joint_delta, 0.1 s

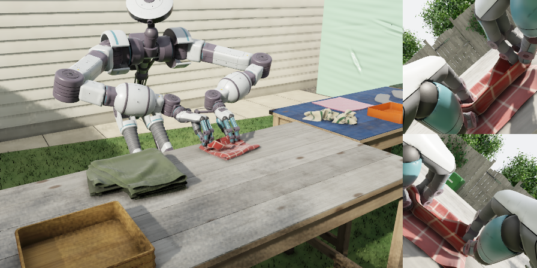R joints 111 44 -104 119 -1 -64 89, 768 -46 837, 53 3 -84, 81 27 52, 0, tips 23 59 152, 30 75 154, 6 58 151. L joints 108 46 -102 120 -2 -68 90, 768 93 822, 52 3 -85, -84 17 -51, 0, tips 23 -51 151, 29 -70 154, 6 -70 153. Torso joints 364. Base. Camera 2004 -803 1383, -81 48 -33, 52 86 -2

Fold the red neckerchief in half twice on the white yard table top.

R499501501501500501500500t502524487i499483494m500496497 L498499500502500496500500t502477490i500517493m500507496 B500500500
